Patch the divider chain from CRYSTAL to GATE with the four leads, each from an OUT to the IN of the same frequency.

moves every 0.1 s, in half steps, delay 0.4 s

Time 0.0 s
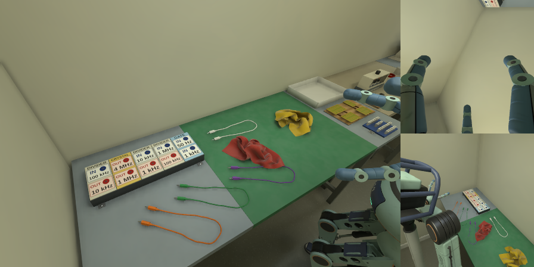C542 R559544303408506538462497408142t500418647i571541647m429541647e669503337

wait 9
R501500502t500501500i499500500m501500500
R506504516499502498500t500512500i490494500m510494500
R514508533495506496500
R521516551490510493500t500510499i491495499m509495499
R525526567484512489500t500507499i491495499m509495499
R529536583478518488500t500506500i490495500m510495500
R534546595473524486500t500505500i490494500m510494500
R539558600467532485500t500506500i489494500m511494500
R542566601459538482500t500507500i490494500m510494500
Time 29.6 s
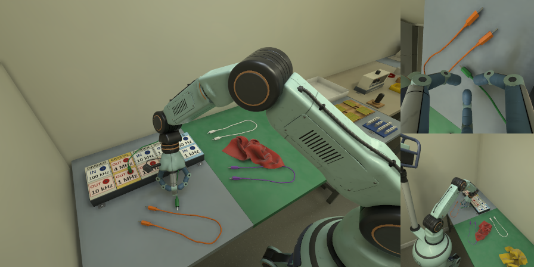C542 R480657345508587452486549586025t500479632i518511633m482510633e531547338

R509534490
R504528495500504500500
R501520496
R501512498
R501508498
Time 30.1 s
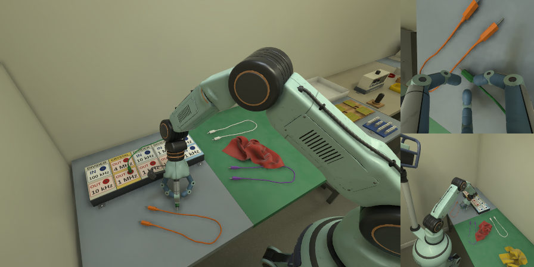C542 R483664342503587451494549587025t500479632i518511633m482510633e531547338

R501508498i501501501
Rt500499500m499502501
Rt500499501i501502502
Rm499503502
R501506498i501503502
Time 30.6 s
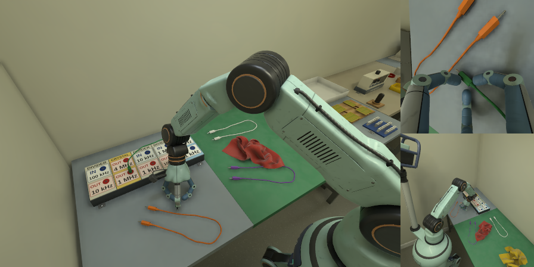C542 R483667341503587452495549587024t500479632i518509632m482509632e530549339

hold
Rm500503502
Ri497500502m504500502
Ri497499501m504499501
Ri496499501m504499501
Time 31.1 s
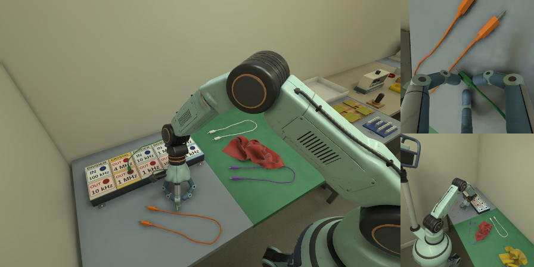C542 R483667341503588452495548587025t500479633i518509631m482509631e530549339

Ri501502501m504499501
Rm504499501
Rm504498501
Rt500501500i502502501m505498500
Rm505498500
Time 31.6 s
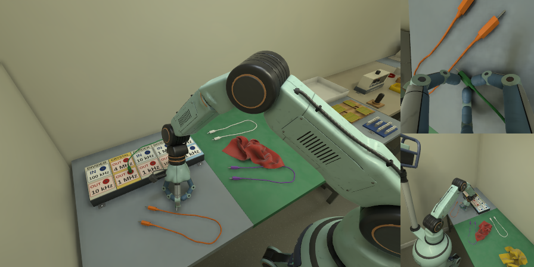C542 R483667341503587452495548587021t500478633i515508632m486507632e530549339

Rm505498500
Rt500502500i500501501m501499499
Rt500505498i496499499m504498496
hold
hold
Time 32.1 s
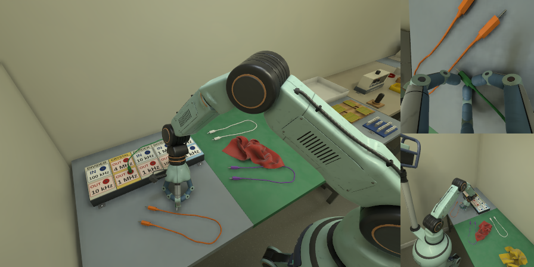C542 R484667341503587451495549587016t500478633i516508631m492504633e530549339

R501508498t500502500m503499498
R501510498i496498498
hold
R501510498
hold
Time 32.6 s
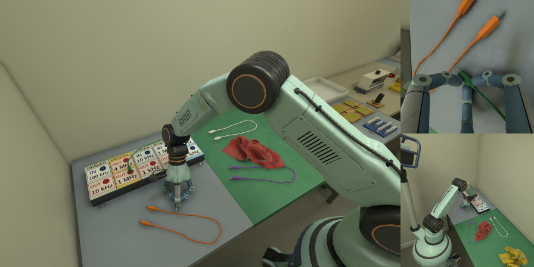C542 R484667341502587451495549587013t500482631i516508631m494503632e530549339

R499506498
R499498498
R499490498
R501482498
R500476500t500503499i496499499m504498498
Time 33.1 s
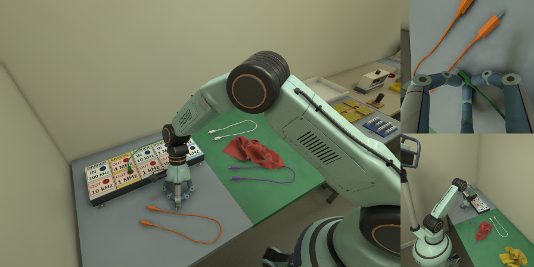C542 R484667342502587451494549587013t500481631i516507631m494503631e530549339

R500472500t500504499i495498498m505498497
R500472500i494498498m506497497
R500474500t500503499i493497496m507497496
R500478500t500504499i492496496m507497496
R500486500t500505497i492496495m508497495
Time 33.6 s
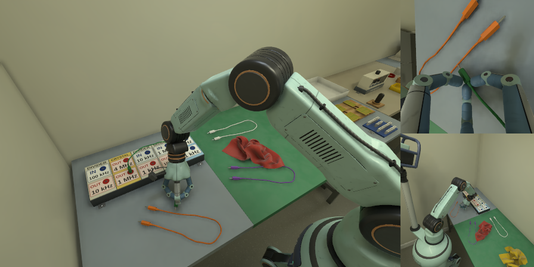C542 R483663341503587451495549587009t500483631i514507631m495502631e531547338

R500492500i491495494m508497494
R500496500t500506496i490495493m509496493
hold
Rt500507496i489494492m510496492
Rt500507495m511495491
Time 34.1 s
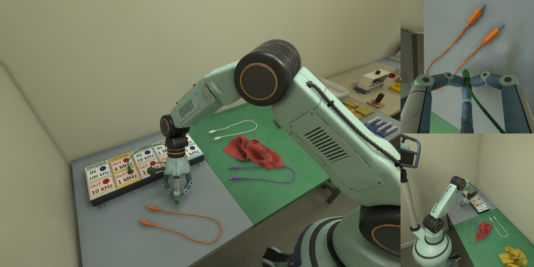C542 R484658341503587451495549587007t500485632i513507632m496501631e533543337

Rt500508495i488493491
Ri487493490m512495490
R499484504502498501500
R498460508504496501500
R491444526512492503500
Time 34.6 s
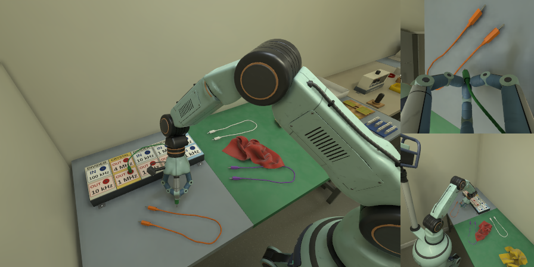C542 R484657341503587451495549587007t500485632i513507632m496501631e534543337

R483436555521484506500
R474444586531476509500
R468460607540472511500
R468470616544468512500
R467472619548466513500
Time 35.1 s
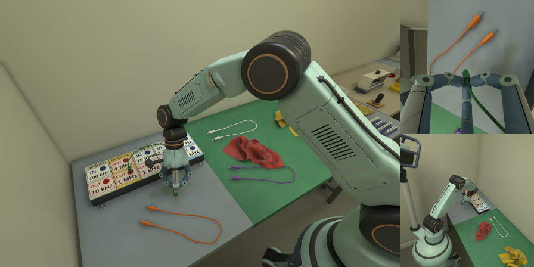C542 R482648346504590457490543590007t500485632i513507632m496501631e536539335

R466474621548466513500
R466474621544468512500
R469484612537474510500
R473498598529480508500
R480518571519488505500
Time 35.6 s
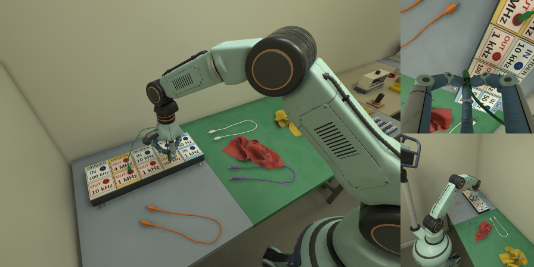C542 R474638377500600496461504592007t500485632i513507632m496501631e538537335

R489538540
R495542517
R498530508
R499516502
R500508500
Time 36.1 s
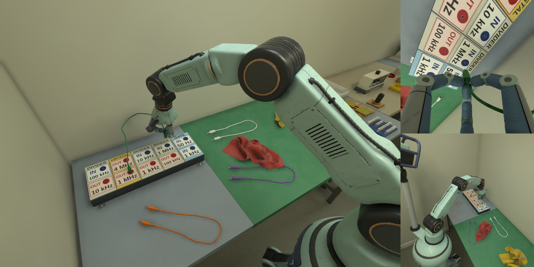C542 R467637403492598521445479581007t500485632i513507632m496501631e536543340

hold
hold
hold
hold
hold
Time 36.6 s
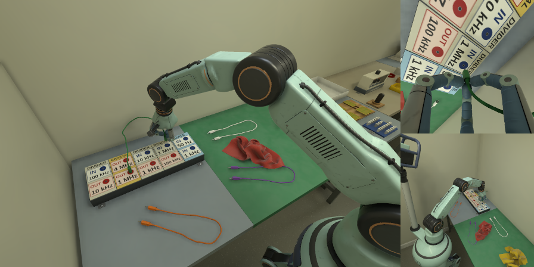C542 R467643404492597521445478581007t500485632i513507632m496501631e534547342

hold
R501506498496500501500i487492490m512496491
R499510496494500500500
R501512498494500498500t500507496i489493492m510497493
R501512502496500499500t500505497i491494493m508498495
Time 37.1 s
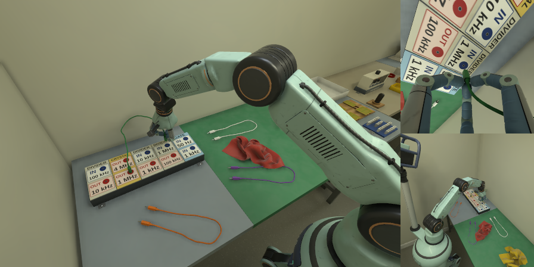C542 R467643404492597521445478581007t500485632i513507632m496501631e534547342

R501512504
R501510504t500505496
R503508505
R503508505
R501508504
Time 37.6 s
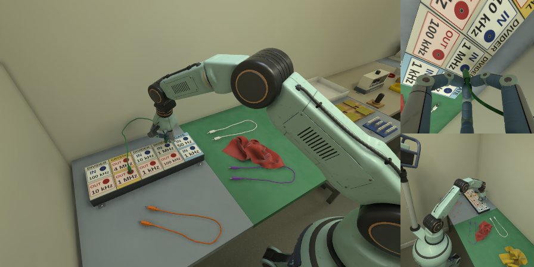C542 R467646404492598517445481581007t500485632i513507632m497502632e534549343

R499506502
R498504499
R499504498
hold
hold
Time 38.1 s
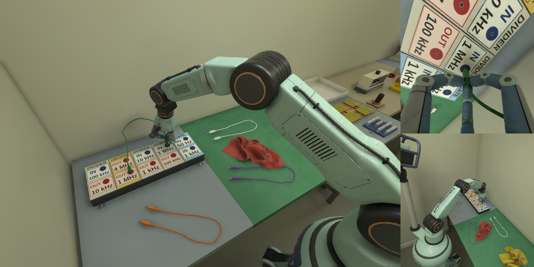C542 R467648405492598517445482582007t500485632i513507632m497502632e533551344

R500500500
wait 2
R500504500m507496494
R500508500
R500514500t500506496i490494493m507495494
R500520500t500507496i489493492m508494493
R500524500t500508495i488493491m509493492
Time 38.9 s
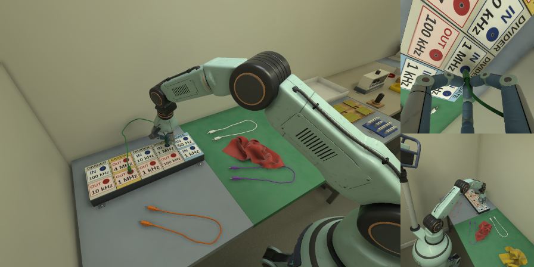C542 R467649405492598517445481581007t500485632i513507632m497503632e533551344

R501524498t500509495i487492490m510493491
R501522498m510493492
hold
Ri488493492m511493491
hold
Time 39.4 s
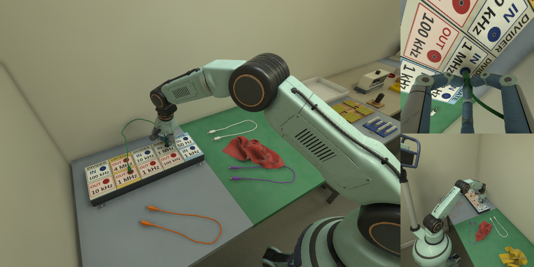C542 R467651405492598517445481581007t500484632i513507631m497503631e533552345

hold
R501524498
R501526498
hold
R501526498
hold
R501526498
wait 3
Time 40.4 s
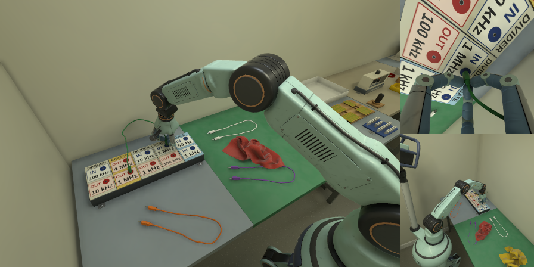C542 R467651405491598517445481581007t500485631i513508631m496503630e533553345

hold
hold
R501506498500500500500t500506497i491494495m509494494
R500496500t500502499i497498498m503498498
R500494500t500499500i501500500m499500500
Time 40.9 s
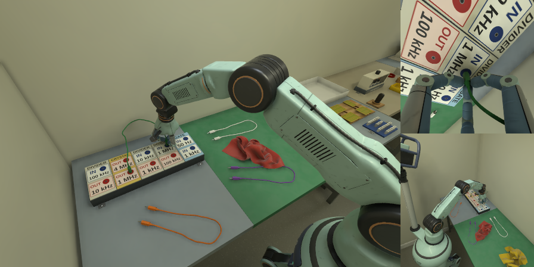C542 R467652405491598517445481581007t500485631i512508631m496503630e533553345

Rt500497499i503502500m497502500
R499494498495500496500t500495500i505503500m496503500
R497494497489500495500t500496500i504502500
R496494499487500494500t500499500i501500500m492505500
R496492499488500492500m491504501
